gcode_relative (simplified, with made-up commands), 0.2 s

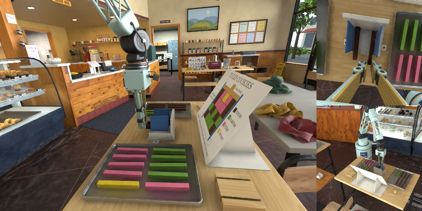R 678 252 65, 0 0 -100, -56 -83 0, 12. Base. Camera 489 -356 367, 38 86 -33, 90 -42 -5

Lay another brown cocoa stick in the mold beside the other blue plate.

G91 G1 X3.6 Y-5.8 Z-6.1 A0.0 B0.0 C0.0 S10.6
